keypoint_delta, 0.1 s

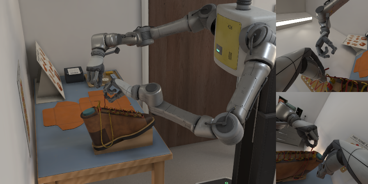R -195 656 1501, 1 97 -25, -22 -24 -95, 4, tips 17 36 123, 18 66 124, 7 47 80, -11 44 71. L -155 667 1418, -77 62 14, 52 74 -43, 0, tips 19 -44 123, 19 -57 124, 7 -48 68, -11 -47 61. Base. Camera 935, -1 41 91, 100 2 0

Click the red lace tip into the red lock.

R501502498490501498498496488t500500500i500500500m500500500r500500500 L505504497488487492492487497t501491496i501506497m500500500r500500500
